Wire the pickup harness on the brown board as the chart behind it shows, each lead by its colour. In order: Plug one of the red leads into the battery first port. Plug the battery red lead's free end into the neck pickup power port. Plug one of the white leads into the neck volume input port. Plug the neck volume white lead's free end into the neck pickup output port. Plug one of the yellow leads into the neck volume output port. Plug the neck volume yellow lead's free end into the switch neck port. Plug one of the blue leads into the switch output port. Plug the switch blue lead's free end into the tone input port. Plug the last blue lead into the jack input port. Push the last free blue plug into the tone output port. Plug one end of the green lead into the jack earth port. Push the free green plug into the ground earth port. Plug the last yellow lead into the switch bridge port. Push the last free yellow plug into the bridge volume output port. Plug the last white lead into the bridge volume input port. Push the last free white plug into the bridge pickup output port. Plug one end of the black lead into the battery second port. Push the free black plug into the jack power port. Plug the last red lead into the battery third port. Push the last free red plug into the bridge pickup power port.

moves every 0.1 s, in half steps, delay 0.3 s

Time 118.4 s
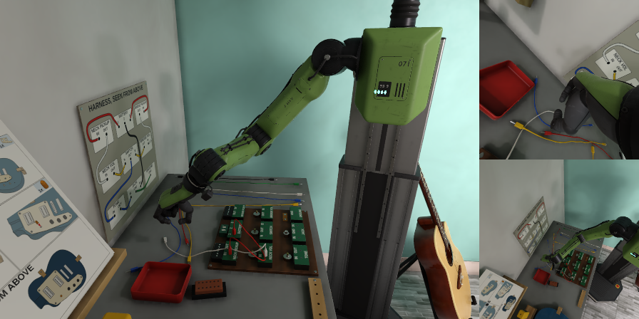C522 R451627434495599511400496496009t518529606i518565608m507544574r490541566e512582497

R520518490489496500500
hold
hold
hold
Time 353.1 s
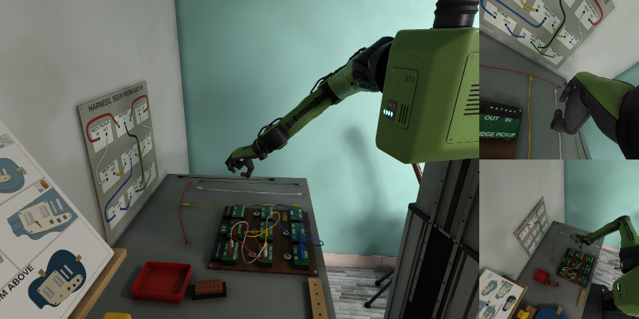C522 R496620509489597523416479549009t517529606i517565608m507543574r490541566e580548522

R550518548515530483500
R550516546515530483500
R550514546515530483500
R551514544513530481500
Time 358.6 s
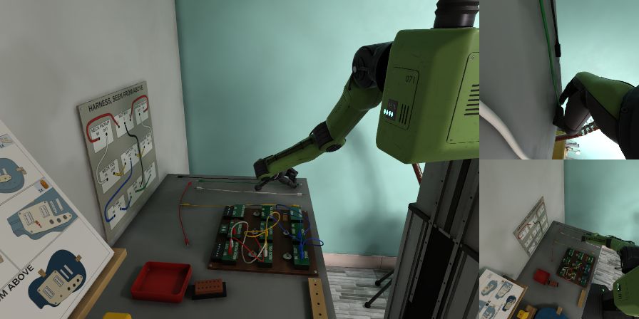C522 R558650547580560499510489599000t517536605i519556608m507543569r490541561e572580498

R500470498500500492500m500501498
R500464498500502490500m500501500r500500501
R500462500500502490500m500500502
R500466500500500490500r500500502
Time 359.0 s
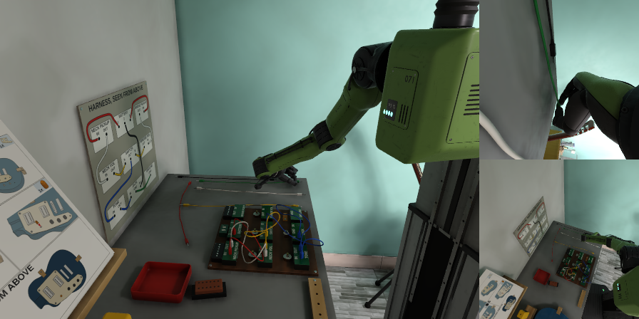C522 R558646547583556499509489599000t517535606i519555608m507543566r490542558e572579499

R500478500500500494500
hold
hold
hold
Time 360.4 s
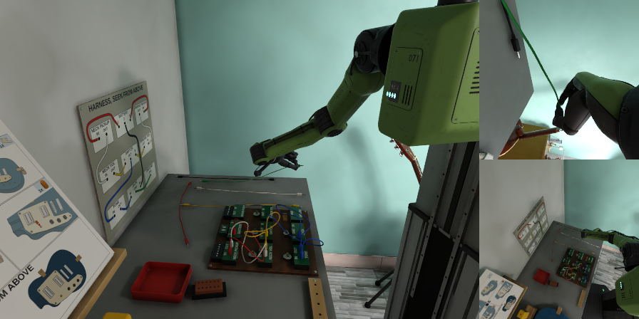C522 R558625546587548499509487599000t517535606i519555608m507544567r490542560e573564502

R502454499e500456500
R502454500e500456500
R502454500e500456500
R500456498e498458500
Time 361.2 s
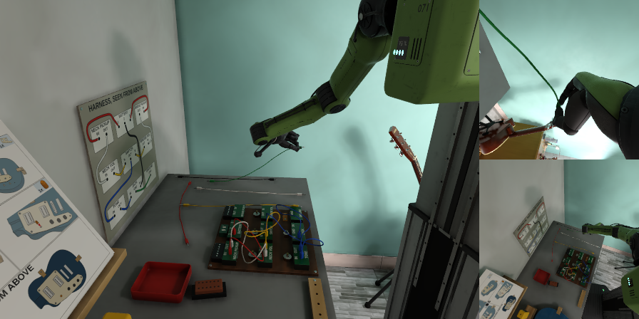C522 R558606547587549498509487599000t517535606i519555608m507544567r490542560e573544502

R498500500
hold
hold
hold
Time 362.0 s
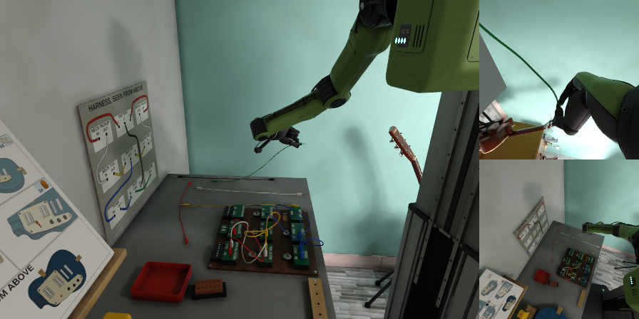C522 R558604547587549498509488599000t517535606i519555608m507544567r490542560e572543502

R505468489503464503500m500500497
R505462487505466505500t501513494i502488493r500501498
R507460487506468508500t502515492i503486491m500501498
R509458488508468510500t502516491i503484490
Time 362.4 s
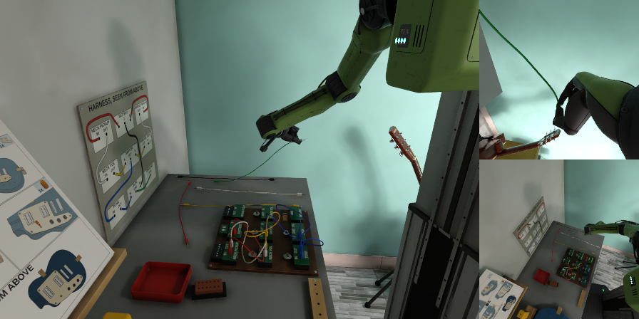C522 R558599547584551521484487598000t516535606i519555608m507544565r490542557e585536508

R510456486508466510500t503518489i503482488
R512454486508468510500t503520487i504481485
R514454487506468508500t504521486i505480484
R512456486505470503500
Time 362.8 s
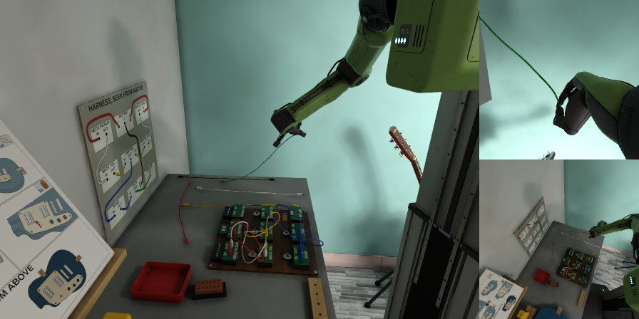C522 R559590545572554544460480589000t516536606i519555609m507545563r490543556e593521517

R509462488504474499500
R509472490504480499500
R506484493502490499500t504519488i505481486
Rt503515491i503485489m500500499r500501499
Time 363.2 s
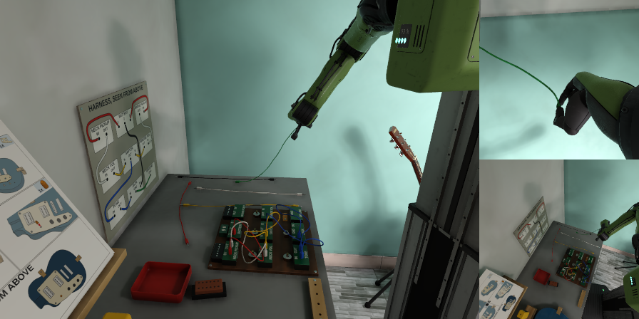C522 R561580543556555562440474576000t516536606i519555609m507545563r490543556e588503525

Rt502511494i502489493
Rt502510494
Ri500490493
Ri497491494r500499500
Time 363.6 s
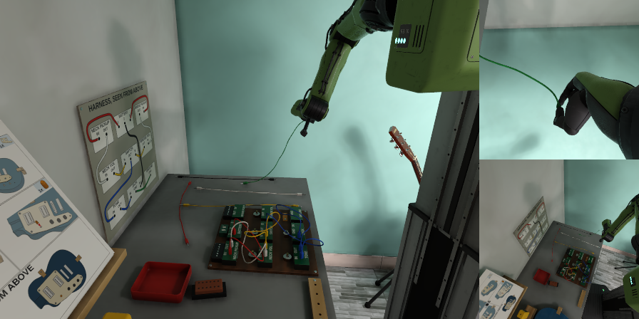C522 R562577542551554567435474571000t516536606i519555609m507545562r490544555e586499525

hold
hold
hold
R482492500502498509500
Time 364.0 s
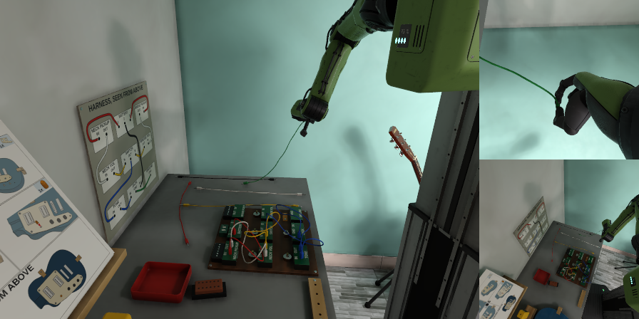C522 R562577542552554567435474571000t516536606i524554609m507545562r490544555e586500525

R463484499504494516500
R451480496503492519500t503510495m500500501
R446480495504492524500
R446478495504494526500
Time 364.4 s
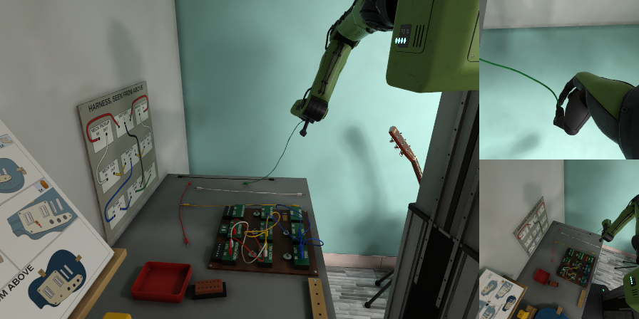C522 R561576542550555567435471571000t516536606i520555609m507545562r490543555e585499526

R446476493502494525500
R449474491502492525500
R452476492502492523500
R461480492501494519500
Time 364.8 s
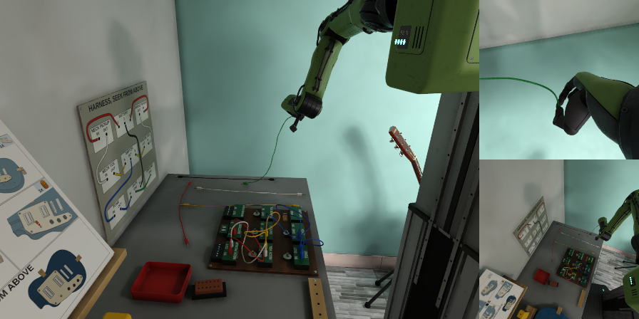C522 R549572541536560571438459566000t517536606i520555609m507545563r490543555e577496526

R468484494500494515500
R484490496500496508500
R496496499
hold
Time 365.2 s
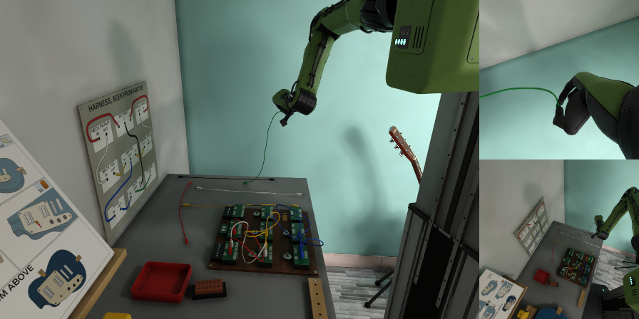C522 R538567540522564574443447563000t517536606i520554609m507545563r490543555e570493526

hold
hold
hold
hold
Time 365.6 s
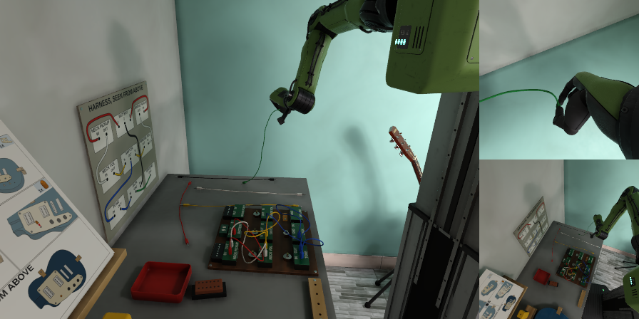C522 R535566539518564574444445562000t517536606i520554608m507545563r490543555e568492526

hold
hold
hold
hold
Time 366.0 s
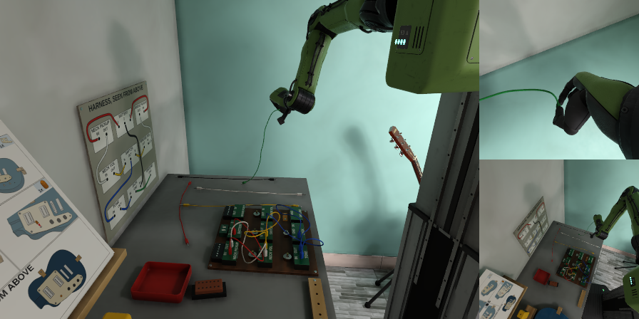C522 R535566539518564574444445561000t517536606i520554608m507545563r490543555e568492526

hold
hold
hold
hold
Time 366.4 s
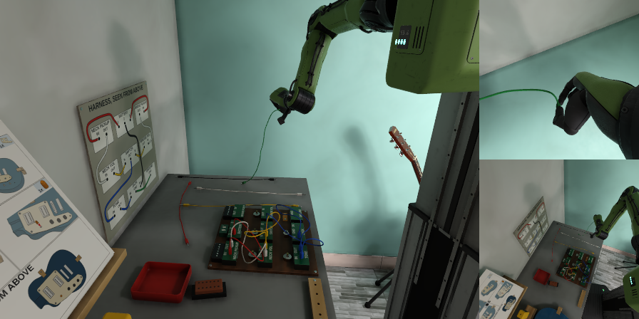C522 R535566539518564574443445561000t517536606i520554608m507545563r490543555e568492526

hold
hold
hold
hold
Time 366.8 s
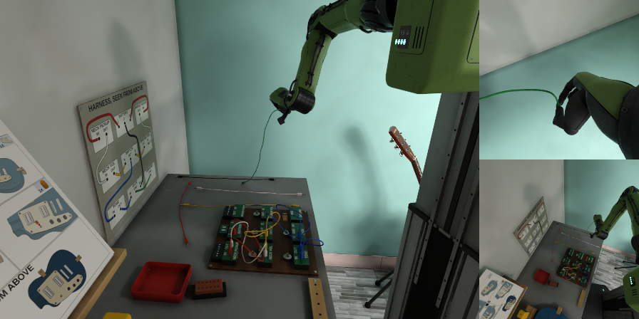C522 R535566539518564574443445561000t517536606i520554608m507545563r490543555e568492526

hold
R497506481490498498500
R491512461481498493500
R489512446477498492500
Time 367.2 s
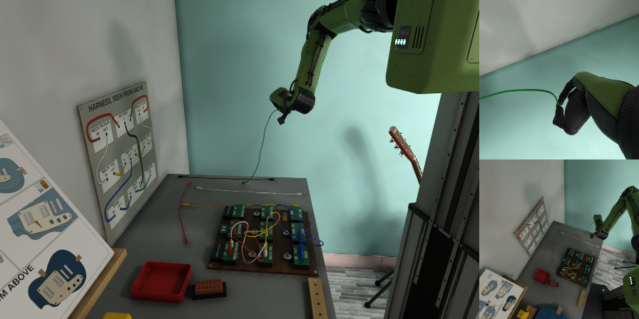C522 R535566539518564574443445561000t517536606i520555608m507545563r490543555e568492526

R489508437475496494500t503511495i501489493
R490508434474496498500t503510495i501490493
R490510434473496500500t503512494i501488492
R492512434473498500500t502511494
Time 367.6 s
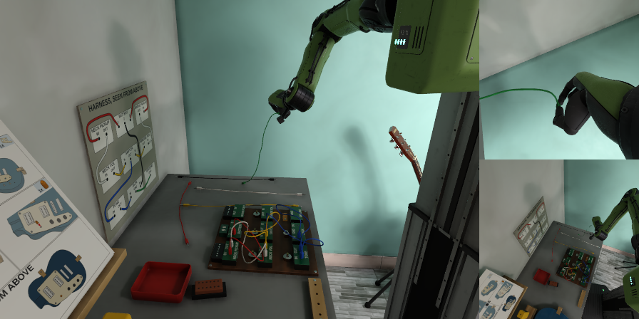C522 R533569530521573565440457568000t517536606i520555609m507545563r490543555e575498526

R494516435473498500500t502513493i499487491
R495522437473500500500t503516491i502485490
R497526437474500498500t503518489i504484488
R501532440474500496500t503514492i503487491m500500499
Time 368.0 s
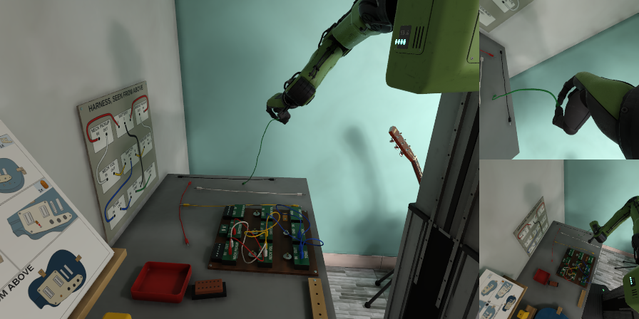C522 R531572515520584550439471574000t517535606i519555609m507545563r490543555e583511523

R502536441474500496500
R504536441475498494500t502510495i502490494
R504534441477496494500
R506532444479496495500m500500501
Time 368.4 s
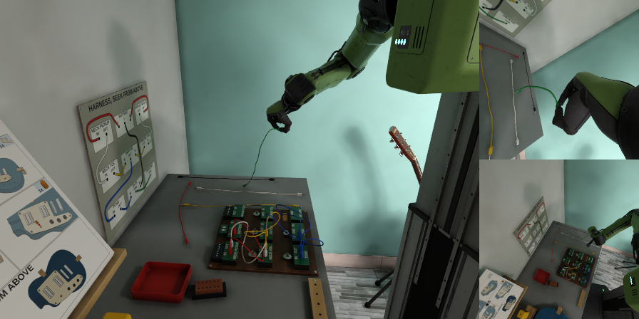C522 R531577502522591534438486577000t518536606i519555608m507545563r490543555e589524516

R507528446481494495500
R506522452483494496500
R503514462486496497500
R501508478492498498500
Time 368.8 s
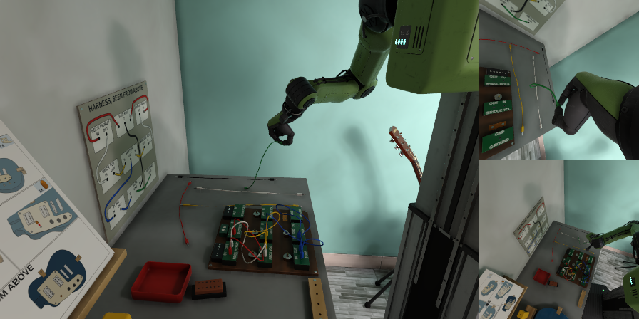C522 R532585489526595519436502577000t518535606i519554608m507545562r490543555e595538506

hold
hold
hold
hold
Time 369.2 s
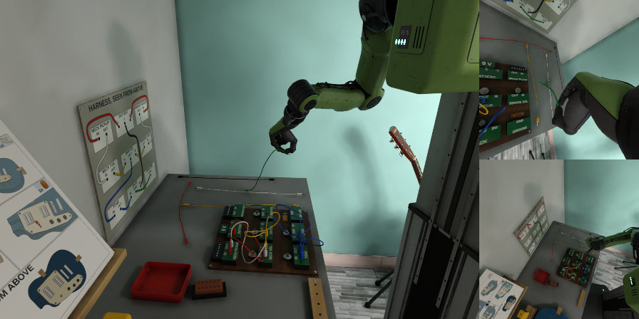C522 R533588481528595510434511574000t518536606i519554608m507545563r490543555e598544499

hold
hold
hold
hold
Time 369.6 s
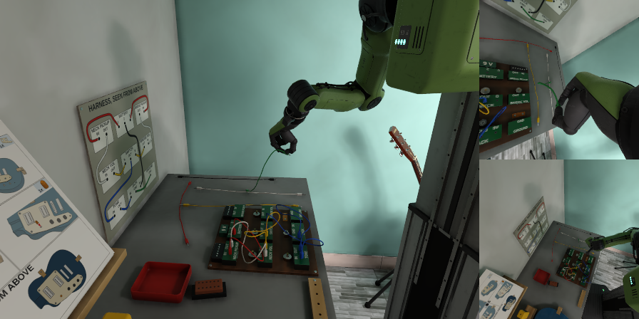C522 R533589481528595510434511574000t518536606i519554608m507545563r490543555e598544499

Rt500510495
hold
hold
hold
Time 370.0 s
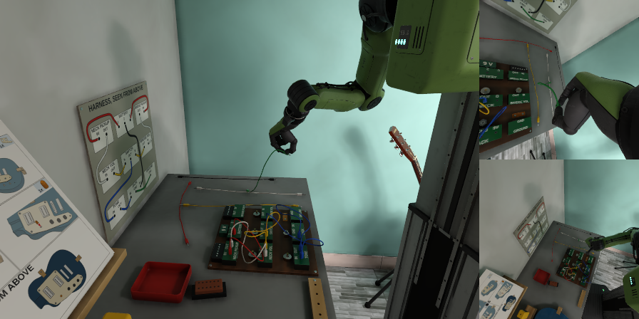C522 R533589481528595510434511574000t518536606i519554608m507545563r490543555e598544499

hold
hold
hold
R500510490495490503500
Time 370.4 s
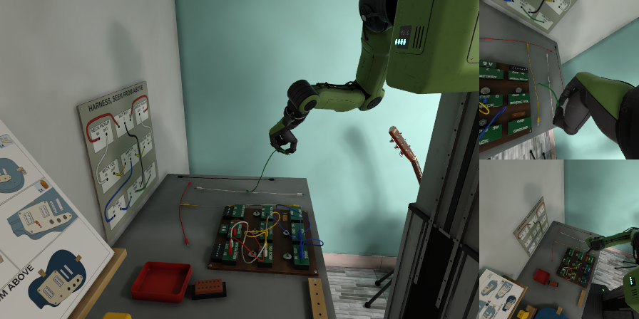C522 R533589481528595510434511574000t517536606i519554608m507545563r490543555e598544499

R499522481488478507500
R500526473485472509500
R502524468483470510500t502512494i503489493r500500501
R505522464483470512500t502514492i503487491
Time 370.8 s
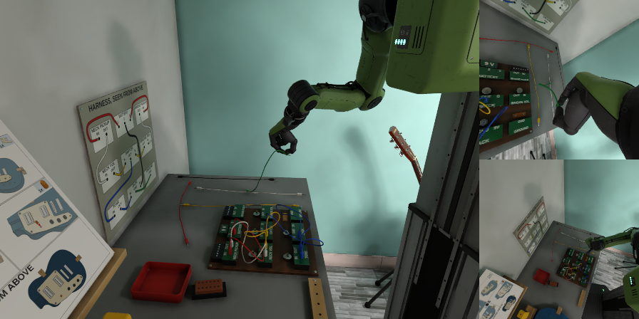C522 R533590479526596509430512570000t517536606i519554608m507545563r490543555e600543500

R507518463483470512500t502516490i503485489
R510514459481470512500t503518489i504483488
R515512458481472512500t503520488i504481486
R519510457481472512500t503521487i504481485
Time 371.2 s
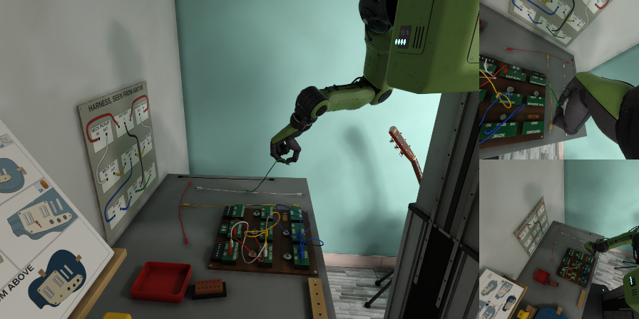C522 R533595473518598504417513554000t517536606i519554608m507545563r490543556e606539501

R525508459479470511500
R530510462479470511500
R536520470481470510500
R539540491484470508500
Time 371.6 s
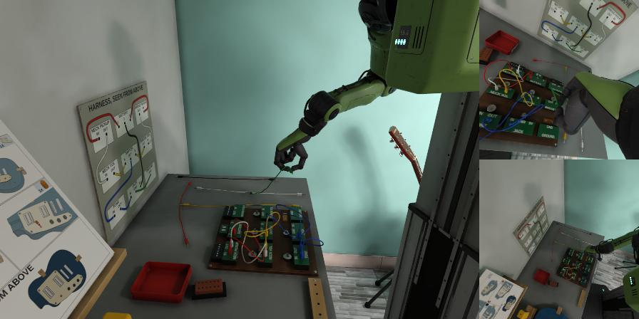C522 R535598464510599493406511532000t517536606i519554609m507545563r490543556e613533503

R539560516485474509500
R533572539485488509500
R526574552484504506500
R517564539482516506500
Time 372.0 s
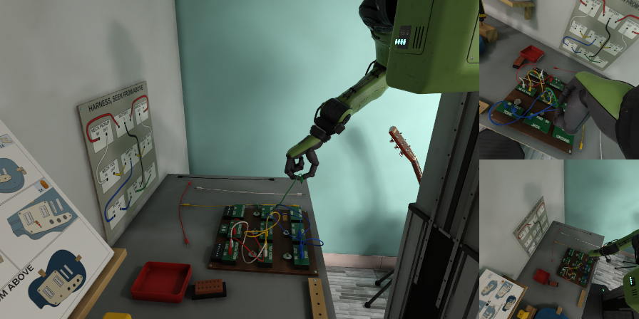C522 R543603457505598481401507508000t517536606i519555609m507545563r490543556e619524507

R510550519478524507500
R504538501476526506500
R502534492476526506500t503517490i504483488m500500499r500500499
R500534485475526508500t502513493i502487491r500501499
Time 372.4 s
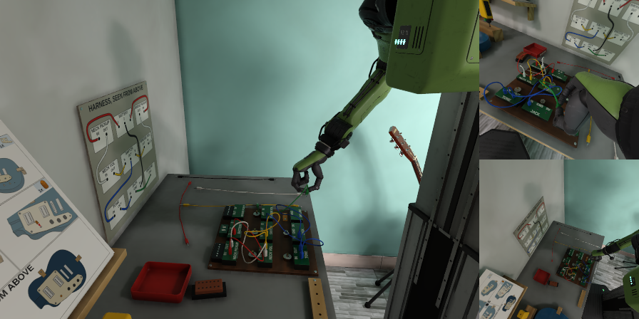C522 R549619467499594467400503509000t516536606i519555609m507545563r490543556e623525503

R498532483475526508500t502510494i502490493
R492532475477524509500
R485532469483522510500
R475532461492516508500
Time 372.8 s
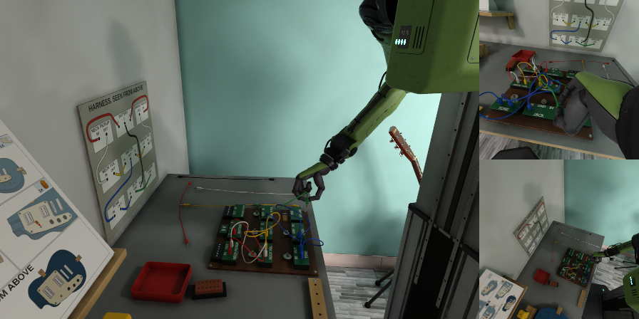C522 R549627464486586451404500529000t517536606i520554609m507545562r490544555e627534493

R468530457500510506500
R472522464503506503500
R483514479
R492506492
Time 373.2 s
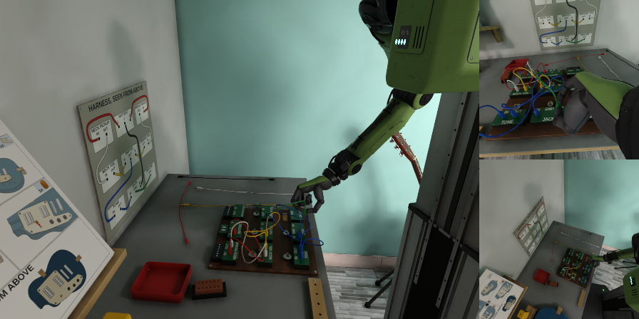C522 R545633458474579445409499541000t517536606i521554608m507545562r490544555e628542483

R499500498502500500500
hold
R500500500
hold
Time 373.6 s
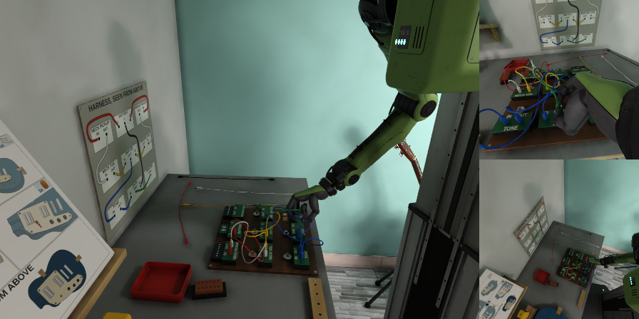C522 R541636452471579447410497544000t517536606i521554608m507545562r490544555e626547475

R500502500
R500506500499504498500
R500510500
R500510500
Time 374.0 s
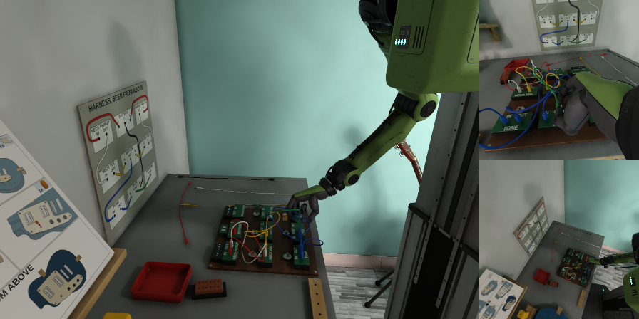C522 R541636452471580447410496544000t517536606i521554608m507545562r490544555e626547475

R500508500500502500500
R500508500
R500508500
R500510500500502500500
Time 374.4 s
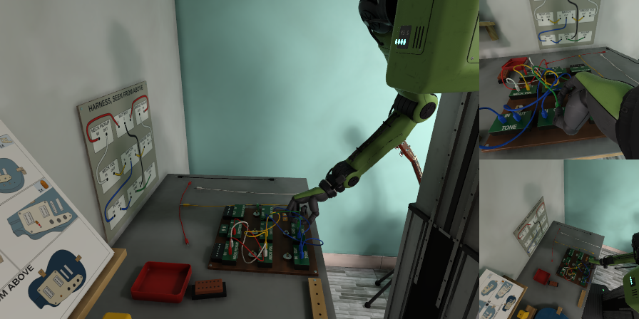C522 R541638452471580447411498545000t517536606i521554608m507545562r490544555e625548474

R500510500t502512494i500488493m500500501r500499501
Rt502515492i500486491
Rt503517491i502484489
Rt503519489i504482487
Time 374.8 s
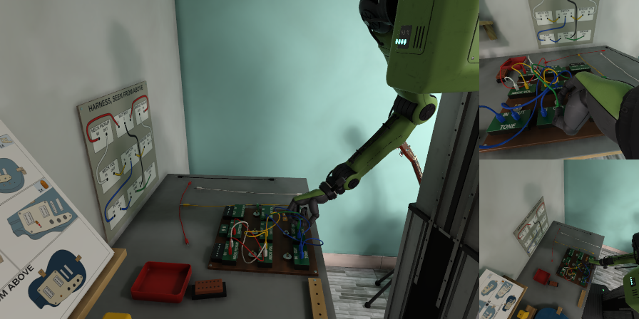C522 R541640452470579447411498546000t517535606i521554608m507545562r490544555e624549473

Rt503521487i504480485
Rt504522486i505480484
R502504500
R502506500
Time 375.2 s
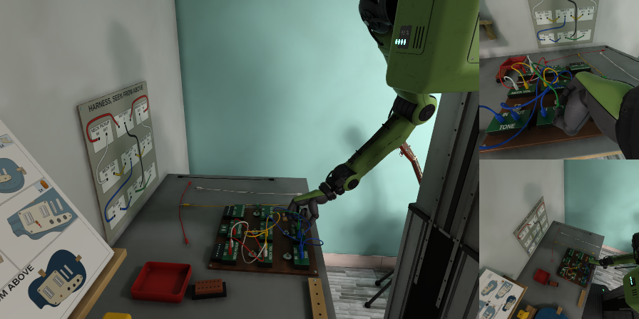C522 R541640452470579447411498546000t517535606i519555609m507545563r490543556e624549473

R502508500
hold
R502506500
hold
